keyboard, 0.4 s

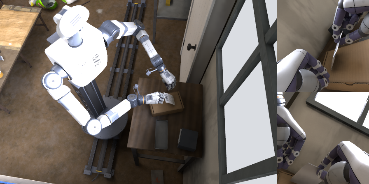R 138 1290 641, 81 57 13, 58 -81 -7, 0, tips 16 42 123, 17 53 125, 6 45 63, -10 43 56, -22 42 51. L 175 1322 730, 18 96 -21, -63 27 73, 0, tips 15 -41 124, 21 -51 125, 4 -49 125, -13 -51 122, -27 -53 110. Base. Camera 1435, -3 88 47, 100 3 0

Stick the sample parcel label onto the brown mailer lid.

R> a11 f22 s2 L> d1 f1 s3
